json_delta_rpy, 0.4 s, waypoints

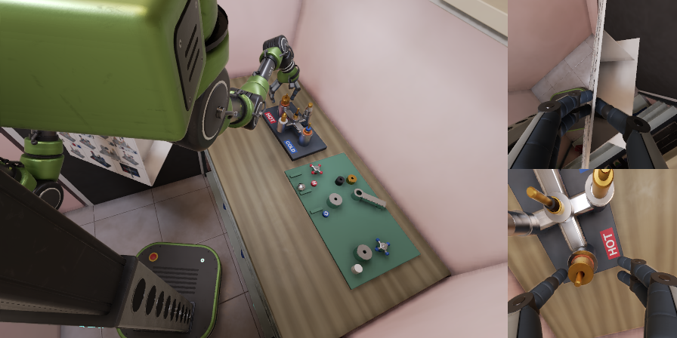R 697 -465 972, -1 2 -100, -23 97 2, 72, tips 0 -45 146, 12 44 147, -12 44 147. L 406 223 1072, -4 29 -96, 94 -32 -13, 0, tips 0 7 144, 12 -6 146, -12 -7 146. Base. Camera -175 -321 1671, 56 -4 -82, 5 -100 8

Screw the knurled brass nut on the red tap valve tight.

{"right": {"position": {"x": -6.0, "y": 25.8, "z": 0.9}, "rotation": {"roll": -0.8, "pitch": -0.7, "yaw": -0.1}, "grip": 0.92, "thumb": {"thumb_x": 0.0, "thumb_y": -25.9, "thumb_z": -0.6}, "index": {"index_x": 0.0, "index_y": 23.6, "index_z": -0.4}, "middle": {"middle_x": 0.0, "middle_y": 23.1, "middle_z": -0.4}}, "left": {"position": {"x": 0.0, "y": -0.3, "z": 1.1}, "rotation": {"roll": 0.0, "pitch": -0.1, "yaw": 0.0}, "thumb": {"thumb_x": 0.0, "thumb_y": -24.6, "thumb_z": -14.5}, "index": {"index_x": 0.0, "index_y": 23.1, "index_z": -13.1}, "middle": {"middle_x": 0.0, "middle_y": 23.4, "middle_z": -13.5}}, "base": {"forward": 0.0, "left": -0.1, "turn_left": 0.0}}
